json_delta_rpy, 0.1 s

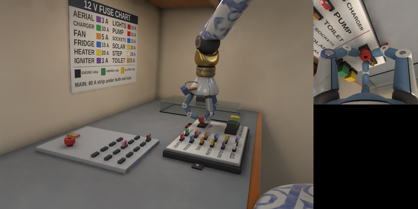R 493 -247 48, 2 -9 -100, 74 -67 8, 32, tips 0 -24 133, 21 12 132, -21 12 133. Base. Camera 145 435 254, 61 -76 -21, -77 -63 5

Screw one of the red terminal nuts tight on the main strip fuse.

{"arm": {"rotation": {"roll": 0.0, "pitch": 1.2, "yaw": 12.2}}}
